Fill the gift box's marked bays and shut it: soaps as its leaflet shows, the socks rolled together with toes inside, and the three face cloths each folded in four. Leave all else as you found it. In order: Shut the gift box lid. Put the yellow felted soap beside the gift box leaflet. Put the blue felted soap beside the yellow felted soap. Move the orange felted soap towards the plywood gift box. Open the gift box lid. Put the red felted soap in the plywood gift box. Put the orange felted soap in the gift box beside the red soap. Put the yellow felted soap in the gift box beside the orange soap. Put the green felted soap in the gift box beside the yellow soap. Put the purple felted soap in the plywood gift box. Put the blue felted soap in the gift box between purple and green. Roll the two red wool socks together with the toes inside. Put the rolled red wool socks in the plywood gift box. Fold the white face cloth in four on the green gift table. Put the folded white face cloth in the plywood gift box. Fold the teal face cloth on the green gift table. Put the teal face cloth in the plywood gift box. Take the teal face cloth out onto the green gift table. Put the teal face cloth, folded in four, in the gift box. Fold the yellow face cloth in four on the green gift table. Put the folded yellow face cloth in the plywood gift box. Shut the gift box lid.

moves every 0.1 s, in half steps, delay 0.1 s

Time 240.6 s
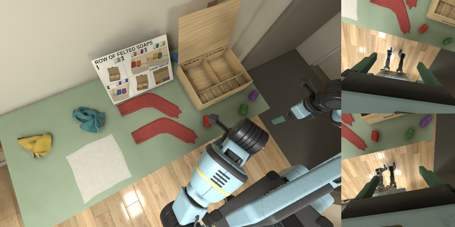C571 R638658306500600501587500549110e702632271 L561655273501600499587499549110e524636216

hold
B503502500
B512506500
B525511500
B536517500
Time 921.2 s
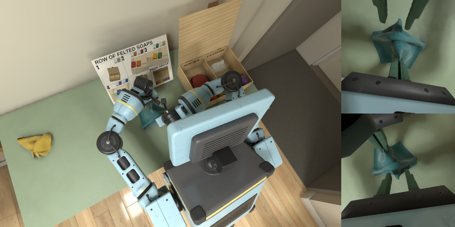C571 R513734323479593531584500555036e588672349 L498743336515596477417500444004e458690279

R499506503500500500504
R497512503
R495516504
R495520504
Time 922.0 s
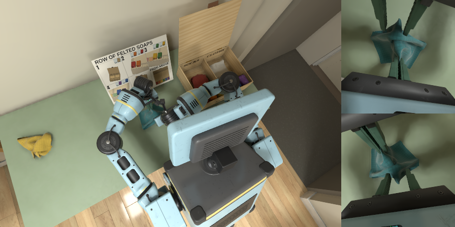C571 R512740325480593531584500555040e587675349 L498743336515596477417500444004e458690279

R498504501
hold
R500500500
hold
R500500500500500500497
hold
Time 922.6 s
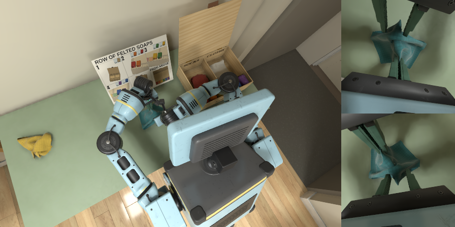C571 R511741325479593531584500555040e586676349 L498743336515596477417500444004e458690279

hold
R500500500500500500497
hold
R500500500500500500497
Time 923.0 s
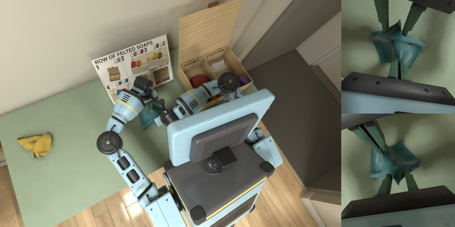C571 R511741325479593531584500555034e586676349 L498743336515596477417500444004e458690279

hold
R500500500500500500497
hold
R500500500500500500497
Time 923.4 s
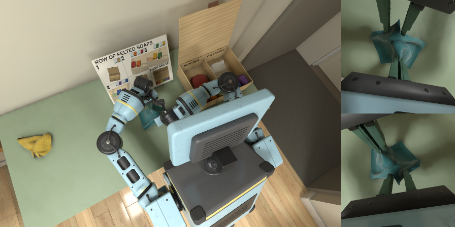C571 R511741325479593531584500555028e586676349 L498743336515596477417500444004e458690279

hold
R500500500500500500497
hold
R500500500500500500497
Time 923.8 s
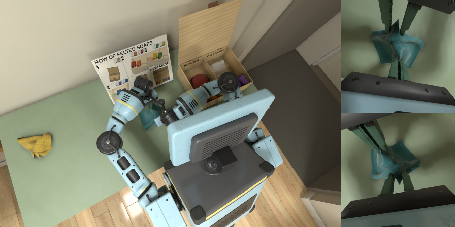C571 R511741325479593531584500555022e586676349 L498743336515596477417500444004e458690279

hold
R500500500500500500497
hold
R500500500500500500497
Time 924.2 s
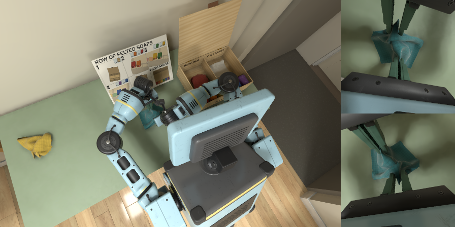C571 R511741325479593531584500555016e586676349 L498743336515596477417500444004e458690279

hold
R500500500500500500497
hold
R500500500500500500497
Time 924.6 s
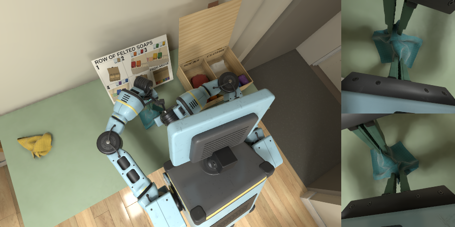C571 R511741325479593531584500555011e586676349 L498743336515596477417500444004e458690279

hold
R500500500500500500497
hold
hold
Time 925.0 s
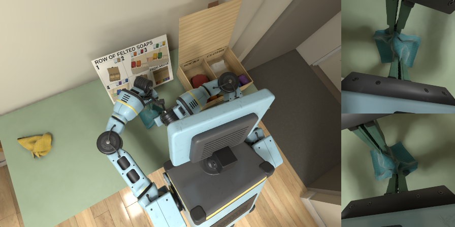C571 R511741325479593531584500555004e586676349 L498743336515596477417500444004e458690279

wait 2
R498500496499500498509 L500498500
R497498493497498497500 L500496500503500501500
R495496489494498496509 L500494500505500502500
R495496487494500496500 L500494500506500504500
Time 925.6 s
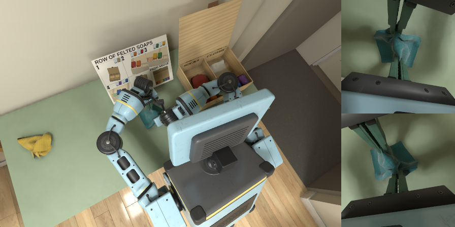C571 R511741325480593530584500555005e586676349 L498743336515596477417500444004e458690278

R496496486494500496500 L500494500504500505500
R497494488491498495500 L500494500503500503500
R499494487491498495500 L500494500503500503500
R498494486491498495500 L500494500506500504500
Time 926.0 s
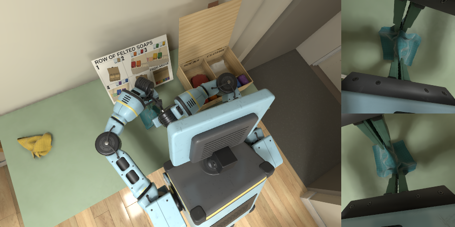C571 R510740322483595525583500556005e584677348 L498741336512597481417500444004e457689277

R500496485491500493500 L500494500506500504500
R502496484491500493500 L500494500505500502500
R502494484491500493500 L498494501505500502500
R502494484491500493500e493494494 L498492501504500505500
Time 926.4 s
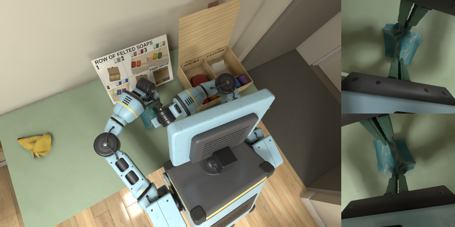C571 R510739319487598518583500556005e583678348 L498740336510598485417500444004e456688276

R503496488493500494500 L498494501503500503500
R503496492 L499496503503500503500
R502498495497500499500
hold
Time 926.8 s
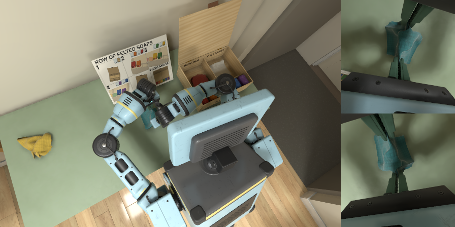C571 R510738317491599514583500556005e582677347 L498739336508599488417500444004e455687276

R501502497
hold
R502500495 L498498501
R504494494 L498492501
R505486491497500499500 L499482503
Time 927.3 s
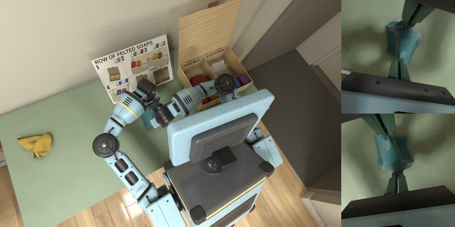C571 R510737316491599513583500556005e582677347 L498739336507599488417500444004e455687276

R507476491497500497500 L499474503
R506470493 L499470503
R504470494 L499468503
R504468494e502492499 L499468503e504476498
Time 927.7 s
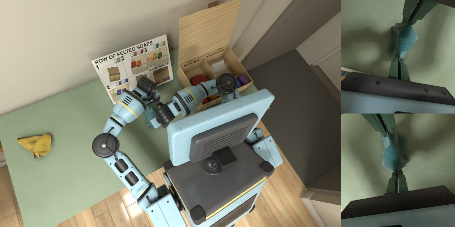C571 R511733315492599512583500556005e582675347 L498735336508599488417500444004e456684276

R503468497e506482498 L499468503
R501470497 L499468503
R501470497 L498470501
R501468497 L498468501
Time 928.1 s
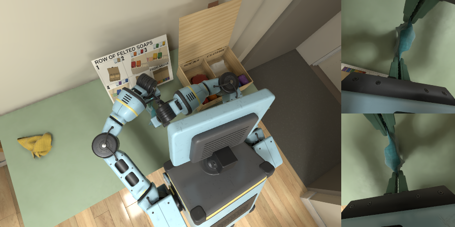C571 R511726315492599512583500556005e583671346 L498728336507599488417500444004e456680276

R500474500 L500474500
R500482500 L500482500
R500492500
hold
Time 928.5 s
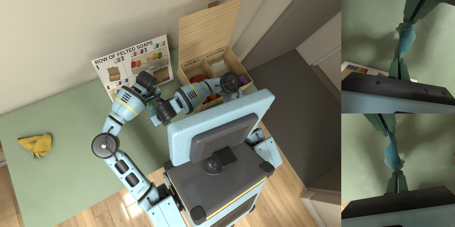C571 R511720315492599512583500556005e583669345 L498722336507599488417500444004e457678275

hold
hold
hold
hold
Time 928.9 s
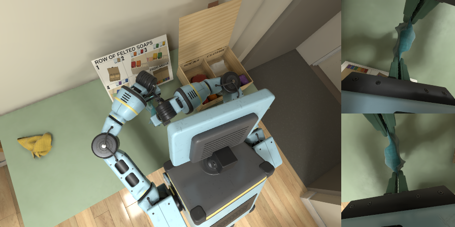C571 R511720315492599512583500556005e583669345 L498722336507599488417500444004e457677275

hold
hold
hold
hold
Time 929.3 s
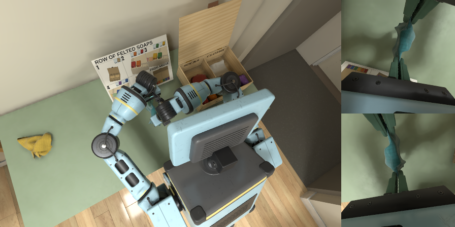C571 R511720315492599512583500556005e583669345 L498722336507599488417500444004e457677275

hold
hold
hold
hold
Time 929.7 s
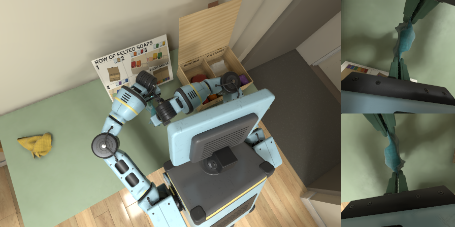C571 R511720315492599512583500556005e583669345 L498722336507599488417500444004e457677275

hold
hold
hold
hold
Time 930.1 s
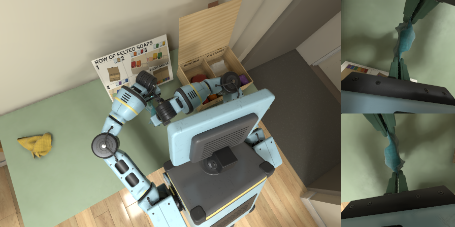C571 R511720315492599512583500556005e583669345 L498722336507599488417500444004e457677275

hold
hold
R504488505497494499505 L500488500500494500505
R509476507497486499500 L500478500500486500500
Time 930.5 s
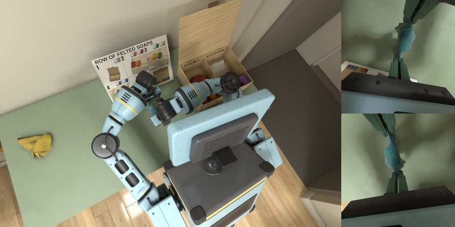C571 R511720315492599512583500556005e583669345 L498722336507599488417500444004e457677275

R514466512497480499500 L503468501503482501500
R517462515497476497500 L503464501503478501500
R520462517498476496500 L504464500501478502500
R521464519498476496500 L505468502501478502500
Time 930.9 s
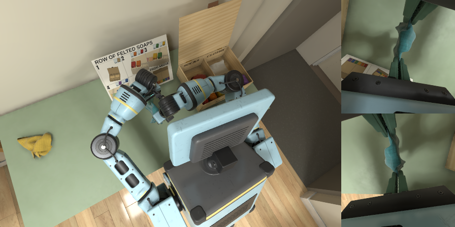C571 R514713317492599508574500567005e587668347 L498715336508599491425500434004e457674275

R524470520497474497500 L508470503503476501500
R524474520497474497500e528492510 L508472503503476501500
R526478521499474498500 L510478502501478502500
R529478523499476498500 L512480502501478502500
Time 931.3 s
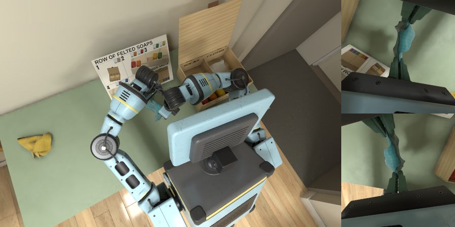C571 R519706321493600505559500580004e593666349 L500709337509599493438500421004e459670274

R532480524499476498500 L516480502501476502500
R532482524499474498500 L519482505500476500500
R534484525499474498500 L524484505500478500500
R538486528499474498500 L528484505503478501500
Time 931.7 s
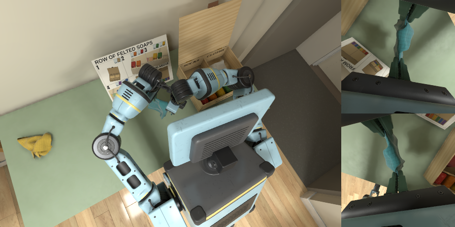C571 R526702326493600503543500590004e600666351 L503704337509599495453500412004e461667275

R539488527500474500500 L531484507503476501500
R539488527500476500500 L533486506500476500500
R540490529499476498500e549494508 L535490505500478500500
R540492529499474498500e551484502 L535492507501478502500
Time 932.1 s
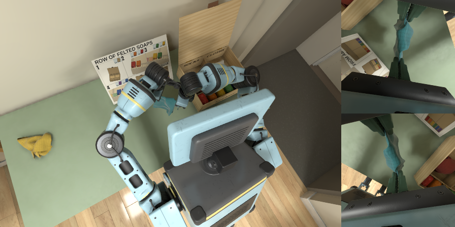C571 R534699331492600502526500596004e608668354 L509701338509600497468500405004e465664276

R540494529499474498500e547494504 L536492509501476502500
R543494530499476498500 L538494508500476500500
R544496532499476498500 L541494509500478500500
R544498532501474497500e546500502 L545496509500478500500
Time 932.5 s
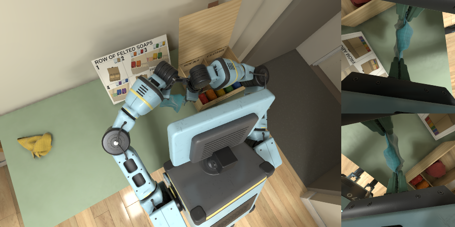C571 R543697338493600500507500600004e619667355 L517699340508600499485500401004e470661279

R544496532502474499505e551492498 L550496510501476502500
R545494531500476500500e549500499 L552496511501476502500
R549498534499476498500 L556498514501478502500
R548498536499474498500 L557498513500478500500
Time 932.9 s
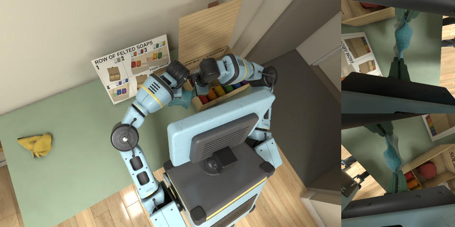C571 R553696345494600499488500599004e629668355 L528698342507600500503500400004e478658282

R547498534500474500500e549498492 L557498513502478499500
R548500532502476499500e550494490 L556500514502480499500
R539498525502480499500e534502494 L545500509500484500500
R526500520500486500500 L531500507501490502500
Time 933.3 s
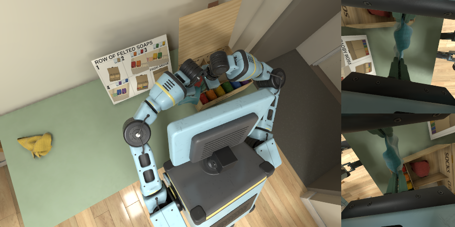C571 R565696353495600498467500594004e640669354 L542698345507600502522501402004e489657286

R514500512 L514500503
R503500503
hold
hold
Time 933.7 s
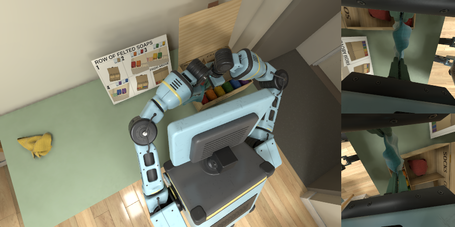C571 R569696355495600498461500592004e643670354 L546698345506600503526501403004e493656287

hold
hold
hold
hold
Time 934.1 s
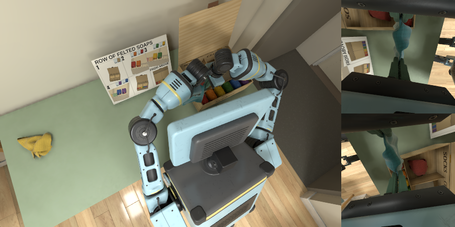C571 R569696355495600498461500592004e643670354 L546698345506600503526501403004e493656287

hold
hold
hold
hold
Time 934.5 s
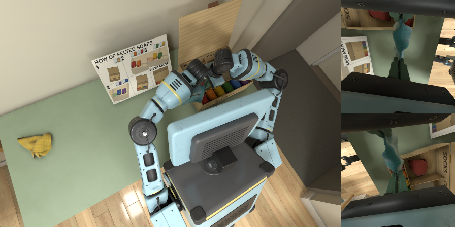C571 R569696355495600498461500592004e643670354 L546698345506600503526501403004e493656287

hold
hold
hold
B501496500
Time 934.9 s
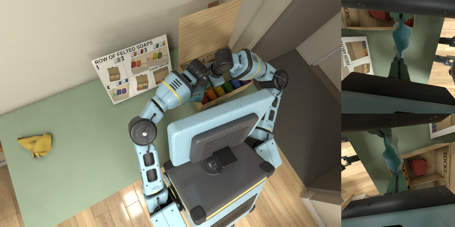C571 R569696355495600498461500592004e643670354 L546698345506600503526501403004e493656287

B502491500
B504486500
B505481499
B506477499
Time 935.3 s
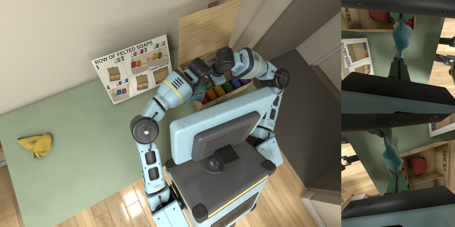C571 R571696358495600498461500592004e645670356 L549698347506600503526501403004e495656289

L501500502 B507474499
B508471499
B508468499
B508466500
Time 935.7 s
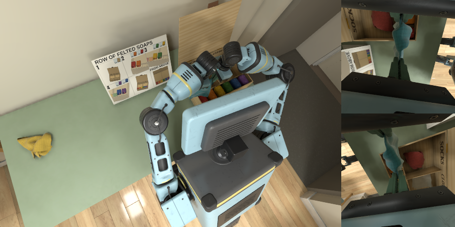C571 R580696366495600498461500592004e654670364 L558698356506600503525501403004e504656298

B509464499
B510463499
B510464499
B509465499
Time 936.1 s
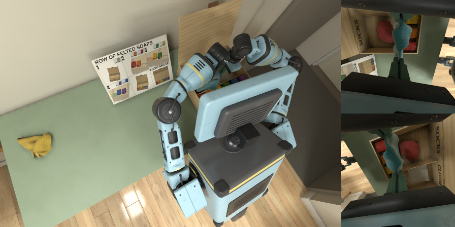C571 R591696375495600498462500592004e667670375 L568698366506600503525501403004e516656309

B508466499
B508468499
B508471499
B507474500
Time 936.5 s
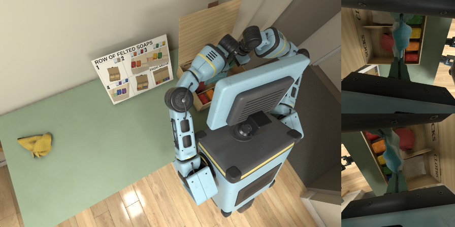C571 R605696388495600498462500592004e679670385 L582698378506600503525501403004e528656320

B506477500
B505482499
B503486499
B502491500
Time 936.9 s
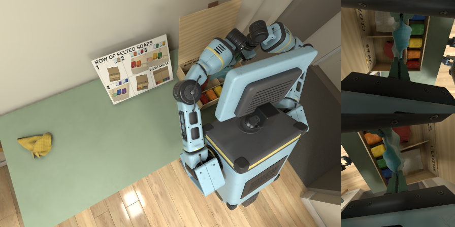C571 R613696395495600498462500592004e687670393 L590698386506600503525501403004e536656328

B501496500
hold
B500499500
B501498500
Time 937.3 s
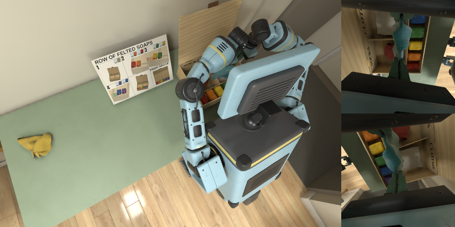C571 R614696397495600498462500593004e689670394 L592698387506600503525501403004e538656329

B501497500
B501496500
B501495500
B501495500
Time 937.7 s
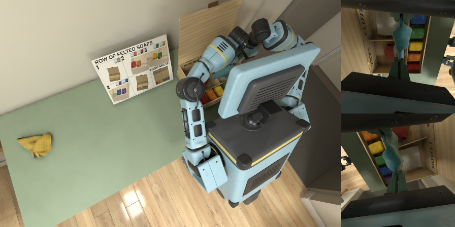C571 R615696398495600498462500592004e689670395 L593698388506600503525501403004e538656330

B502494500
B502493500
B502492500
B502492500
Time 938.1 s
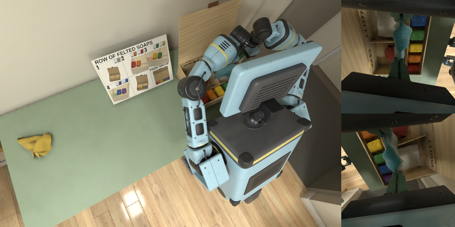C571 R617696400495600498462500593004e691670397 L595698390506600503525501403004e540656332

B502492500
L500500500 B502491499
B502491499
B503490500
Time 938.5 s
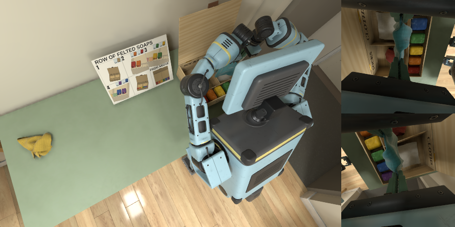C571 R620696402495600498462500593004e694670400 L598698392506600503525501403004e543656335

B503490500
B503490500
B502490500
B502490500
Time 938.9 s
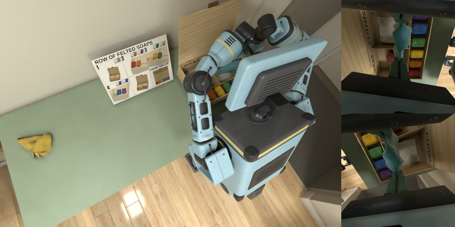C571 R623696405495600498462500593004e698670403 L601698395506600503524501403004e547656338

B503490499
B503490499
B502490500
B502490500
